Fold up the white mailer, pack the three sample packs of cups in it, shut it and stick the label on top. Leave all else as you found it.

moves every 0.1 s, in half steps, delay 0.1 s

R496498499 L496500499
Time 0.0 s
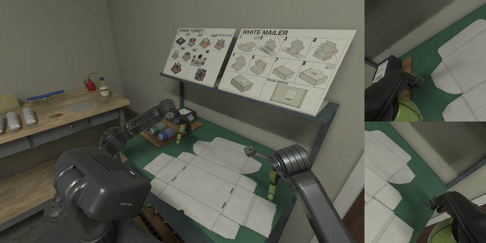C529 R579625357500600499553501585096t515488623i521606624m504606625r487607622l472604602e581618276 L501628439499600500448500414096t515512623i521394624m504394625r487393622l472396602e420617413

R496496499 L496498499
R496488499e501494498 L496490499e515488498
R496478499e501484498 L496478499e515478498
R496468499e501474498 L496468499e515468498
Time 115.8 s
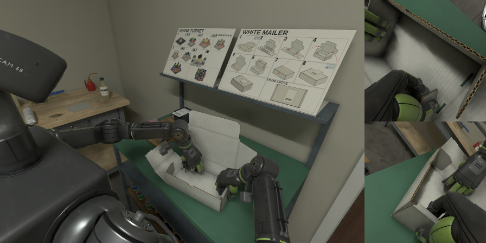C529 R543647366510599511417502555005t518538624i522558624m504558622r487558621l478537555e543619280 L505649410482583553431451553016t529454622i523441623m504404623r488394622l474413608e424601405

Lt491474486m507496501r500499500l498503500
hold
R497542495
hold
Lt495475487m496491500l499505502
Lm494489499r500500499l498506502
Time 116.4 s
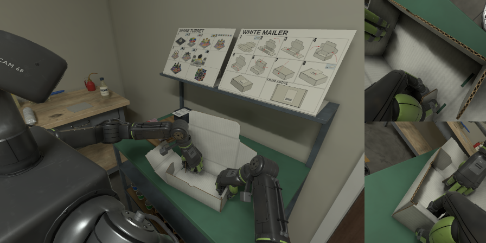C529 R543647366510599511417502555005t518538624i522558624m504558622r487558621l478537555e543619280 L505649410482583553431451553016t529454622i523441623m506405623r487393622l474414608e424601405

Lt493474486m493487499l498507502
Lm493486498r502502499l498506501
Lt491474486m496487498r503502500l499503500
R497538495t501512496 Lm500487499l499499499
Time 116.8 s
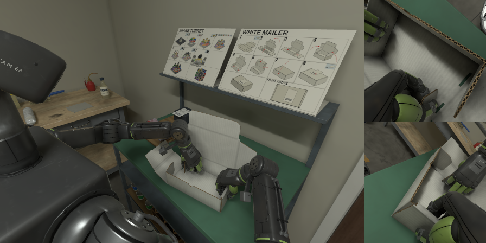C529 R543647366510599510417502555005t518538624i522557624m504558622r487558621l478537555e543619280 L504649410482583553431451554018t528455622i523441622m500402622r487394621l473421610e424601405

R497530495
R497520495 Lt496474486m507499502r500500501l500492498
R499512496l501500502 Lt495474486m507500503r499502502l500490498
R499510496 Lt493474486m507500503r499503503l500491498
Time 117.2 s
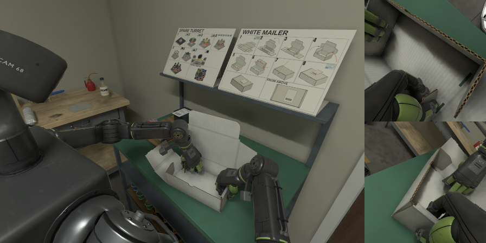C529 R543647366509599509417502555005t518537624i522558624m504558622r487558621l479537555e544619281 L504649410482583553431451553017t529454622i523441622m502404623r488395621l474417609e424601405

R497510495 Lm507498502r498501502l500496500
Lt491474486m506494501r498497500l498502501
Lt490474486m506489500r498493498l497508503
hold
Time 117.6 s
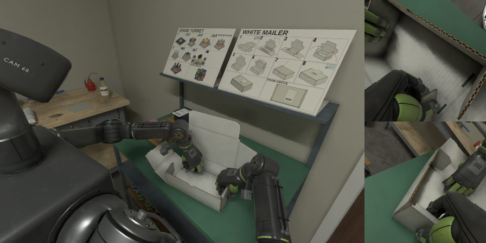C529 R543646366508599508417502556005t518537624i522558624m504558622r487558621l479537555e544619281 L505649410482583553431451553015t529454622i523441622m506407624r486396624l474411608e424601405

Lt495475487m496488499r502494496l498508501
L487528503503498513500t494475487m494486499r505494496l497504500
L489528503504498516500t493474486m493486499r507495496
L491526502504500516500t492474486m494486498r507497497
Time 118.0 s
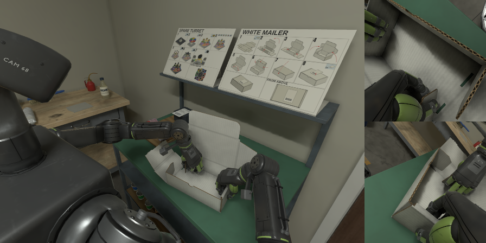C529 R543646366508599508417502556005t518537624i522558624m504558622r487558621l479537555e544619281 L504649410481582554431450553017t529454622i523441622m503404623r486392620l474418609e424600405

Lt491474486m497486498r508498499l497499500
L489528501503498513500t490474486m502486498r507502502l498498499
hold
L489528501t495475487m504498502r498503503l499499500
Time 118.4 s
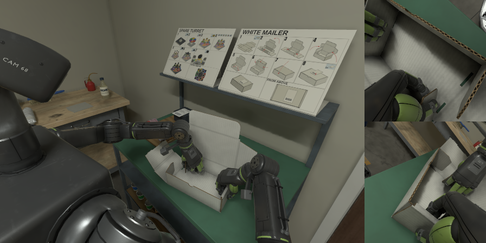C529 R543646366508599508417502556005t518537624i522558624m504558622r487558621l479537555e544619281 L505649410481582554432449552018t528454622i523441623m502401622r489392620l474417609e424600405

Lm506501503r496504503l499501501
Lt494475487m507503503r494505503l499504502
Lt493475487r494503502
Lt491474486m506500502r497500500l497501501
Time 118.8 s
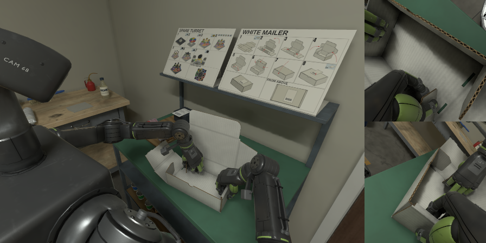C529 R543646366508599508417502556005t518537624i522558624m504558622r487558621l479537555e544619281 L505649410481582554432449553016t529454622i523441622m505406624r485396623l475419610e425600405

Rt500511496i499495498m501495497r501495498 Lm503494501r501496498l496499500
Rt501512495i500495498
hold
Rm500496498
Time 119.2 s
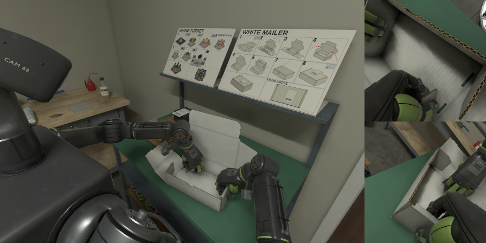C529 R543646366508599508417502556005t518537624i522557624m504557622r487557621l479537555e544619281 L505649410480582554432449552015t528454622i523441622m507407624r484395622l475418610e425600404

hold
Rt501513496
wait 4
R500516494
R500528494
R498540493
R498548493
R500550494t501510497
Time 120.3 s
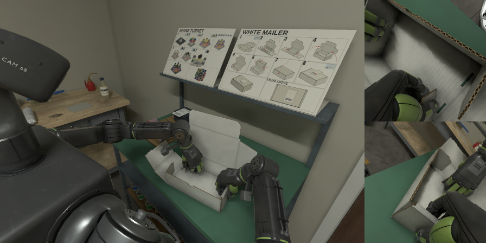C529 R543647366509599510417502556005t518537624i522556624m504557621r487557621l478538554e543619280 L505649410480582555432449552016t528454622i523441622m506407624r484394622l474417609e425600404

R500546492490502506500 L489530503
Rm500496498
Lt496475487m497490500r504499499l499499500
Rl501500502 Lm495486499r507499499l499498499
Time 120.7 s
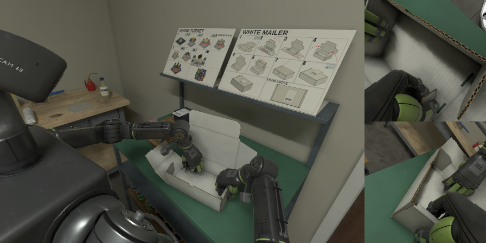C529 R543647366509599511417501555005t518536625i522556624m504556621r487556620l478537554e543619280 L505649410481582554432449552015t528454622i523441622m506407624r484394622l474418609e425600404

Lt494474486m493486499r508498499
Lt493474486m493486499r508498499l499498499
Lt491474486m496486498r508498500l498499499
Lm500486498r508498500l498501500
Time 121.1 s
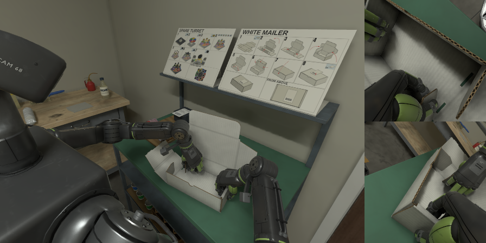C529 R543647366509599511417502555005t518535625i522555623m504555620r488555620l478538553e543619280 L504649410481582554432449552017t529454622i523441622m500403623r487393621l474416608e425600404

hold
hold
Lt495475487m507499502r499499499l499503502
Lm507502503l499505502
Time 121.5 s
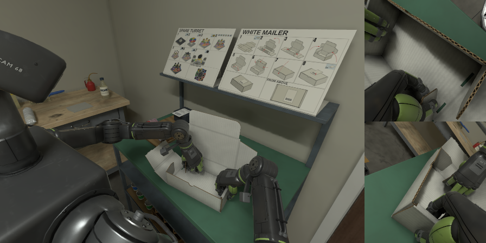C529 R543647366509599511417502555005t518535625i522555623m504555620r488555620l478538553e543619280 L505649410481582554431449552018t528454622i523441623m500400622r488394622l474416608e425600404

Rt498495500i499502500m500503500r501503500 Lt493474486m507504503r498498499l498505502
Rt499490501m501503500 Lt492474486m506504503r499497499
Rt503490501i499503500 Lt491474486m506499502l496502501
Rt504489501m500503500r500502500l502500503 Lt490474486m505493501r500496500l496500500
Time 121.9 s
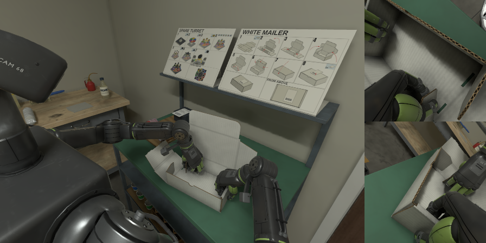C529 R543648367509599511417502555014t517529625i521557623m505558620r488558620l478538552e543620280 L505649410481582554432449553015t529454622i523441622m505408624r486394621l475419610e425600404

Rt501490501i500502500r500502500l502500503
Rt498490500i501502500m499503500r500502500
Rt497490500i501502500m500503500r500502500 Lt495475487m495486499r502500500l499498499
Rt498490500i501502500m500503500r500502500l501500503 Lt494475487m493486499r504500500l499496498
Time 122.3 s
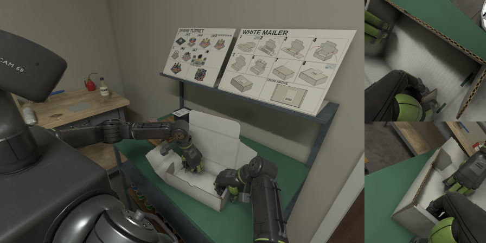C529 R543648367509599511417501555029t519517626i521560623m504561620r488560620l479538552e543620280 L505649410482582554432449553015t528454622i523441623m507408625r486393622l474418610e425600404

Rt498490499i500502500m500503500r500502500l500500503 Lm493486499r505501500l500495498
Rt498490499i500502500m500503500r500502500 Lt492475487m493486498r507502500l499498499
Rt499491499i500502500m500504501r500502500l500500503 Lt491474486m497486498r508503500l499502501
Ri500502500m500504501r500502499 Lt490474486m502486498
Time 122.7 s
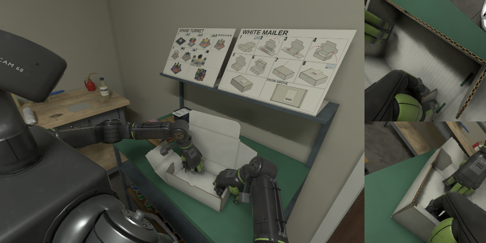C529 R542648367509599511417501555044t516504625i522562623m504565620r488562620l477538551e543620280 L505649410481582554432449553017t528454622i523441622m500403623r486393621l474414608e425600404

Ri500502500m500504501r499502499l502500502
R505532489488502505500i500502500m500503500r499503500 Lt495475487m506494501r500500501l499503501
R511516489482502504500i501502500r500504501l502500502 Lm507495501r498499501l498505501
R515496490480502505500i501502500r500504501l502500502 Lt493475487r497499501l497506501
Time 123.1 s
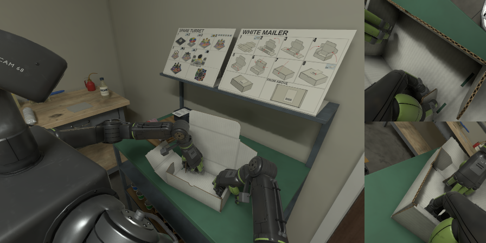C529 R543648367509599509417503555052t516500625i522564623m504569621r488565620l478538551e543619281 L505649410481582554431449552017t529454622i523441622m501403623r489394622l474416609e425600404

R517474492487502509500i500502500r500503500l502500502 Lm507494501r496497500l497507501
R516454494498502516500i500502500l501500502 Lt491474486m507492500r497495499l496506501
R511436497510502523500i500502500m500500501r500501500l500500502 Lt490474486m507490500r498492498l495504501
R514438495518504525500i499502500l499499501 L482528504
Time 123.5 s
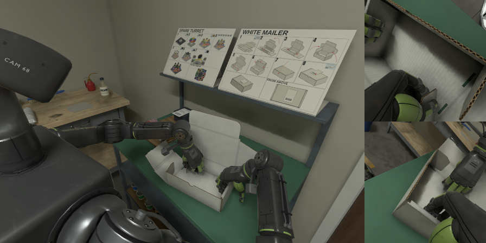C529 R546640365502600504417499555055t516500625i523569624m504570621r488570620l480538554e545616284 L506649410481582555432449553016t529454622i523441622m505405623r485395623l475419609e425600405

R527456491520512526500i499502500m500499501 L483528502
R541474486518520527500i499502500 L485528502t495475487m498494501r504499499l498498500
R545484485516522527500t499500499i499499500m500498501r500500501 Lm497494501r507498498l499495499
R543486487516522525500m500497501r500499501 Lt493475487m495493501r508497497l500493498
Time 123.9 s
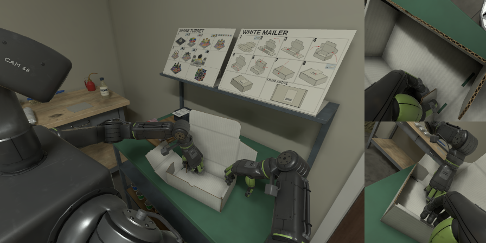C529 R552631364483597519425475562056t516500625i522571624m504569623r488570620l479538555e546616279 L505649410481582555432449553017t529454622i523441622m505404623r485393622l475418609e425600405

R544490491519522524500t499500500 Lm495492500r508498497l500494498
R547498494519522522500i500498500m500498501 Lt491474486m496490500r508498498l499498499
R554512500521522522500i500498500 Lt490474486m499489500r506498500l498503501
R557522505522522520500i500498500m500500501
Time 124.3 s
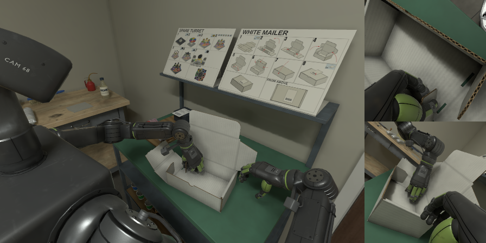C529 R563629363471589536442454567053t515500625i521569624m504566624r488569621l479538555e544618276 L505649410480582554432449552017t529454622i523441622m501403623r490393620l474412607e425600405

R558524507522522520500i500498501m500501501
R557522511520522518500 Lt495475487m505495501r496502502l498506502
R550520523517522513500i500500501 Lt494475487m507494501r494504503l497509502
R541516540514524510500i500502501 Lt493475487m507493501r493506504l497511502
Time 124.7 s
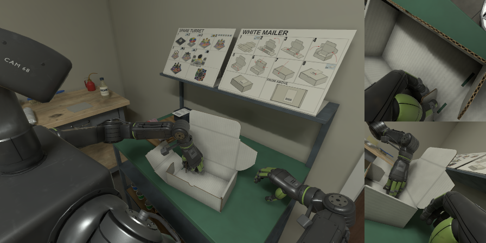C529 R577633365467576555462436566052t515500625i521567625m504567625r488569621l479538555e543620282 L505649410481582554432449553017t529454622i523441622m502404623r489394621l474416609e425600405

R530514560507526504500 Lt492474486m507492500r494503502l496510501
R511510567501522498500 Lt491474486m507490500r500498500l495506500
R485504556499508498500 Lt490474486m507488499r503496498l495501500
R465500538500496500500
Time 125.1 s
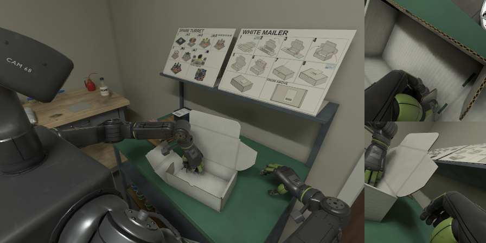C529 R583635378474573563474431568053t515500625i521569626m504567625r488569621l479538555e542620290 L505649410481581555432449553017t529454622i523441622m504404623r483397624l476422609e425600405

R458500532500492500500 Lt495475487m500495501r505496497l497493499
R459500520501490498500 Lr507495496l499490498
R463500490501486498500 Lt493475487m499496501r508494496l500488497
R473500470500486500500 Lm499496502r507493497l501492498
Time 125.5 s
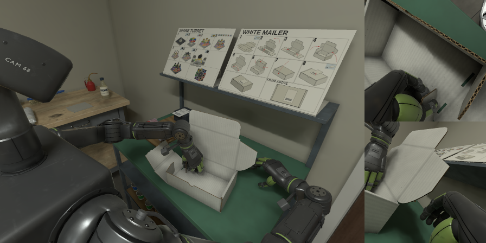C529 R575635384469573561469431566053t515500625i521569626m504567625r488569621l479538555e540622292 L505649410481582554432449553017t529454622i523441622m504404622r489394620l475414608e425600405

R485498477 Lt491474486r504495499l499500501
Lt490474486r501500501l498506502
hold
Lt495475487m500493501r496500502l498507501
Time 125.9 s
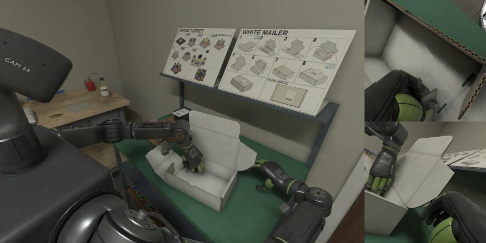C529 R573635380466573560466431564053t515500625i521568626m504567625r488569621l479538555e540622291 L505649410481582554432449553016t528454622i523441622m504405623r490393620l474413608e424600405

R491500494i501501500 Lm501492500r494503503l497509501
R483498477498500499500 Lt493475487m502490500r493505503l497510501
R474494466497498497500i501502500e502504476 Lm503488499r493504503l497508501
R466490464497496497500 Lt491474486m504486499r496499501l497504502
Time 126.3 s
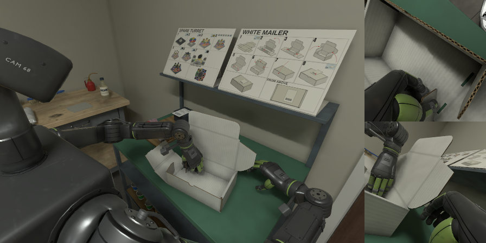C529 R571635377466573559466432565053t515500625i521569625m504567625r488569621l479538555e539624285 L505649410481582554432449553016t529454622i523441622m503405623r484397623l474421609e425600405

R458490470497494497500i500502500 Lt490474486m505486499r501494498l497502501
R453490481497494497500
R452490494496494499500i499500500
R454490502496494499500
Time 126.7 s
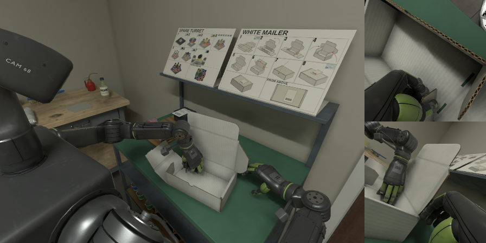C529 R562633372466576555462435565053t515500625i521568625m504567625r488569621l479538555e538626278 L505649410481581555432449552017t529454622i523441622m504404622r483396623l475421610e425600405

R456494509497494497500
R463494513497496497500
R469494498498496499500
R470492459500498500500
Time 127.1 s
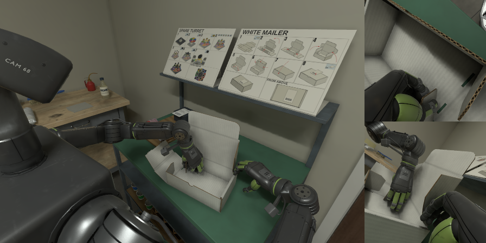C529 R554631374465578552459437566052t515500625i520567625m504567625r488569621l479538555e537628277 L505649410480581555432449552017t529454622i523441622m504404622r483395623l475421610e425600405

R467488423502502501500
R467482413502504501500m499501500
R464480434499500496500m499501501
R461488483493490486500r500501500
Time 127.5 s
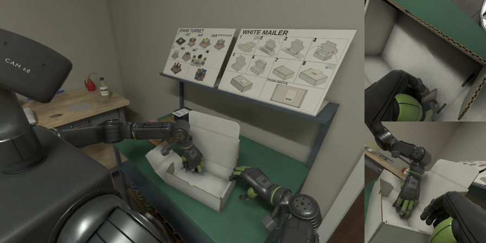C529 R547628359465577553459437566053t515500625i520569625m504567625r488568621l479538555e532629260 L505649410480581555432448552017t528454622i523441622m504404622r483395623l475421610e425600405

R460494518487482478500
R461496531486480476500m501500500
R461496531486480474500
R459496530488480474500
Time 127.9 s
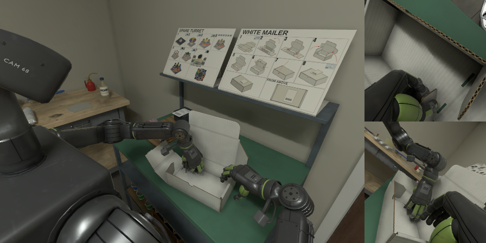C529 R539626362473587542442451564054t515500625i520569625m504568626r488569621l479538555e538625266 L505649410480581555432449552017t528454622i523441622m504404622r483395623l475421610e425600405

R457496530488480476500
R457496530486480476500
R457496530486480474500
R457496530488480474500
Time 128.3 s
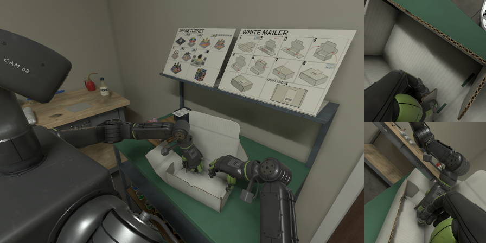C529 R531626368485595529424470558054t515500625i520569625m504568626r488569621l479538555e543620278 L505649410480581555432449552017t528454622i523441622m504404622r483395623l475421610e425600405

R465498524489484479500
R480500511495492488500
R493500502
hold
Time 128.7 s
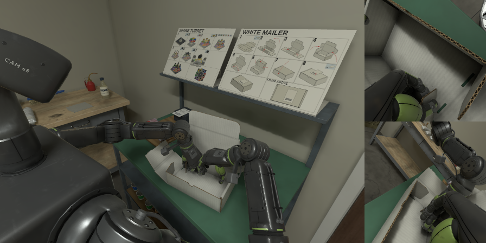C529 R526625372495597522416484552054t515500625i520569625m504568626r488569621l479538555e544618285 L505649410480581555432449552017t528454622i523441622m504404622r483395623l475421610e425600405

hold
R491536510494502492500
R484568521488502482500
R482578520490502483500
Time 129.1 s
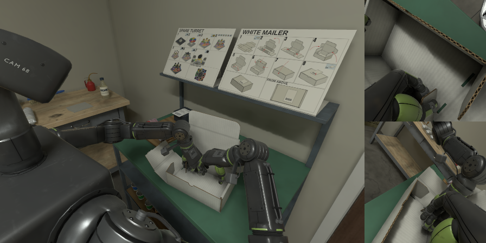C529 R525630373498598519416488553054t515500625i520569625m504568626r488569621l479538555e543619287 L505649410480581555432449552017t528454622i523441622m504404622r483395623l475421610e425600405

R488574513493502488500
R493574504
R496570501 L487528503
R498558499
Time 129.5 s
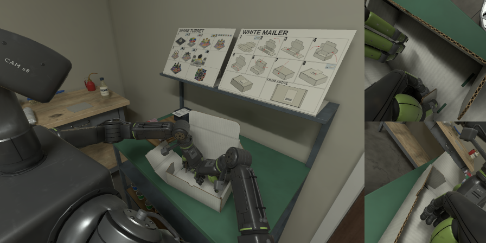C529 R524646375506599514416497554054t515500625i520569625m504568626r488569621l479538555e539624286 L505649410480581555432449552017t528454622i523441622m504404622r483395623l475421610e425600405

R498542499
R498522499
hold
Rt499501500
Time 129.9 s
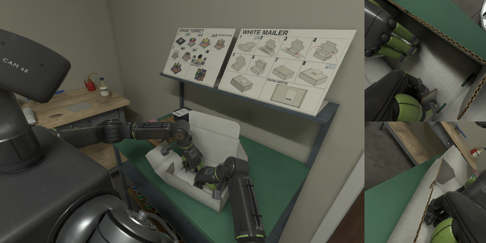C529 R523652375506599515416497555054t515499624i520568625m504568626r488569621l479538555e538625285 L505649410480581555432449552017t528454622i523441622m504403622r483394622l475421610e425600404

hold
R501516498t498501500
R501520498
R501524498t497501500
R501528498
R501528498
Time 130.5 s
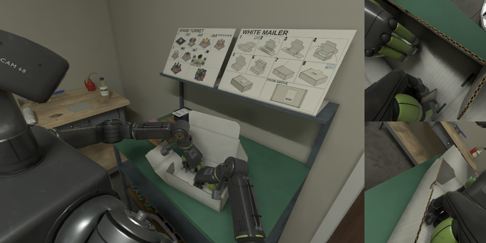C529 R523652375506599515416497555055t514498624i520567625m504568626r488569621l479538555e538625285 L505649410480581555432449552017t528454622i523441622m504403622r483394622l475421610e425600404

Lt496475487m500497502r506499499l498494499
Rt497504500 Lt495475487m500498502r508498498l498490498
Rt497506501 Lt493475487m501498502l499489498
Rt497507501 Lr508496498l498491498
